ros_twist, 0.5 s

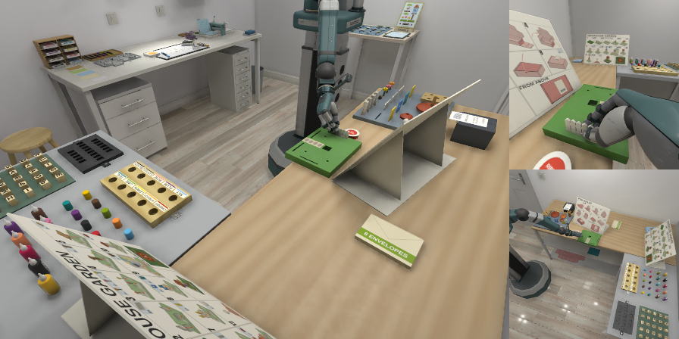R 681 460 848, 8 63 -77, 100 -9 3, 0, tips 16 37 125, 25 53 126, 7 53 124. Base. Camera 1551 794 1357, -60 -51 -62, -63 77 -2

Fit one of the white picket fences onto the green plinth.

twist: {linear: {x: -0.002, y: -0.003, z: 0.004}, angular: {x: 0.00, y: 0.00, z: 0.00}}
gripper: {position: 0.008}
thumb: {thumb_x: -0.001, thumb_y: -0.021, thumb_z: 0.004}
index: {index_x: 0.001, index_y: 0.015, index_z: 0.001}
middle: {middle_x: 0.001, middle_y: 0.014, middle_z: 0.003}
cmd_vel: {linear: {x: 0.000, y: 0.000}, angular: {z: 0.000}}
